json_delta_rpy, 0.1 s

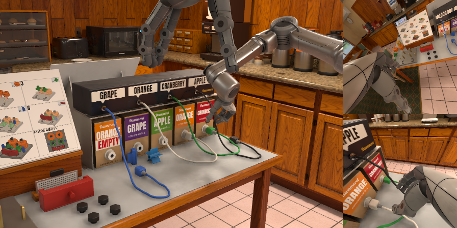R 625 -372 146, 57 -15 -81, -45 -88 -16, 44, tips 14 20 134, 25 81 136, 6 81 135, -11 44 71. L 431 492 507, 0 0 -100, -100 0 0, 104, tips 9 10 133, 25 -112 135, 7 -113 135, -11 -113 131. Base. Camera 260 997 580, 36 -89 -28, -93 -38 2

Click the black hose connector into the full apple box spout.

{"right": {"position": {"x": -14.8, "y": -15.3, "z": 2.7}, "rotation": {"roll": -0.9, "pitch": 0.6, "yaw": 0.3}}}
